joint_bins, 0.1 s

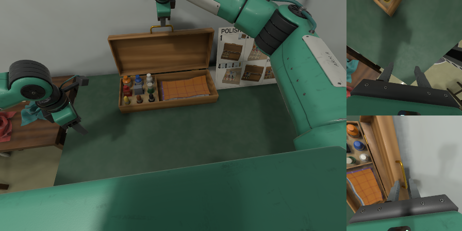R joints 90 16 -78 70 62 -83 -36, 799 -57 1097, 50 0 -86, 86 -1 50, 27. L joints 80 66 -84 134 85 -91 7, 411 278 960, -1 0 -100, -86 -50 0, 59. Torso joints 639. Base. Head -8 58. Camera 124 -8 1415, 52 -7 -85, -14 -99 0

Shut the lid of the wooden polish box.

128 128 128 128 128 128 128 61 128 127 128 128 128 128 128 136 128 128 128 128 128 128
